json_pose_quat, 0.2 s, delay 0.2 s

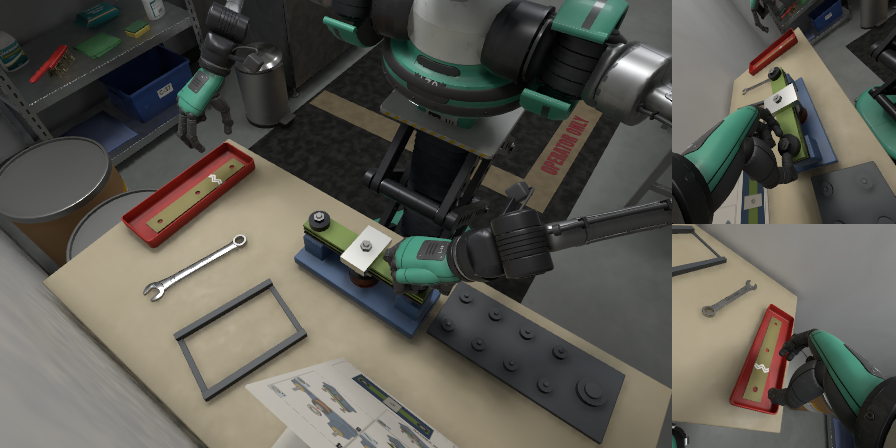R 402 -338 954, -1 1 -100, 98 -20 -1, 54, tips 15 12 125, 24 81 125, 7 81 125, -10 40 66, -22 39 60. L 449 176 953, 0 1 -100, -16 99 1, 17, tips 17 -25 106, 17 -69 108, 7 -44 72, -10 -41 62, -21 -40 57. Base. Camera 772 282 1542, -46 -38 -80, -60 80 -3
{"right": {"position": [0.402, -0.338, 0.954], "rotation": [0.007, -0.773, -0.634, -0.002], "gripper": 0.054, "thumb": [0.015, 0.012, 0.125], "index": [0.024, 0.081, 0.125], "middle": [0.007, 0.081, 0.125], "ring": [-0.010, 0.040, 0.066], "little": [-0.022, 0.039, 0.060]}, "left": {"position": [0.449, 0.176, 0.953], "rotation": [0.002, 0.079, -0.997, -0.005], "gripper": 0.017, "thumb": [0.017, -0.025, 0.106], "index": [0.017, -0.069, 0.108], "middle": [0.007, -0.044, 0.072], "ring": [-0.010, -0.041, 0.062], "little": [-0.021, -0.040, 0.057]}, "base": [0.000, 0.000, 0.000]}

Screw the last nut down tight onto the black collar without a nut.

{"right": {"position": [0.402, -0.339, 0.953], "thumb": [0.015, 0.013, 0.125], "index": [0.023, 0.081, 0.125], "ring": [-0.010, 0.040, 0.065], "little": [-0.021, 0.039, 0.059]}, "left": {"position": [0.447, 0.177, 0.953], "rotation": [0.001, 0.451, -0.893, -0.003], "gripper": 0.016, "middle": [0.007, -0.044, 0.074], "ring": [-0.010, -0.041, 0.065], "little": [-0.021, -0.039, 0.059]}}
